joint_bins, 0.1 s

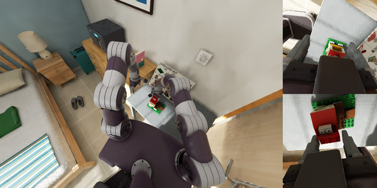R joints -36 70 -3 77 0 36 50, 466 101 159, 0 -1 -100, -24 -97 1, 58. L joints 15 20 36 95 0 29 70, 421 287 263, 1 0 -100, 100 -9 1, 94. Torso joints 813. Base. Camera 5 32 935, 48 23 -85, 43 -90 0

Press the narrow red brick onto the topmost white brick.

128 123 128 131 128 130 128 156 128 128 128 128 128 128 128 255 128 128 128 128
